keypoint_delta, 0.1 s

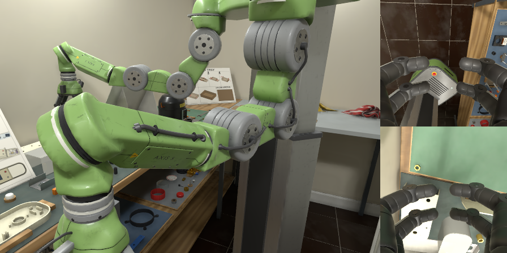R -490 291 1070, 0 100 0, 99 0 -17, 14, tips 18 -15 131, 18 15 131, -18 15 131, -18 -15 131. L -125 350 289, -2 100 2, -91 -3 42, 35, tips 18 26 131, 18 -25 131, -18 -26 131, -18 25 130. Base. Camera 1248, 1 29 96, 100 -2 0

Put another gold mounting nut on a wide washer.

R492519506495500510504500491t500496500i500504500m500504500r500496500 L500500500496501502504501498t500500500i500500500m500500500r500500501 B500500500
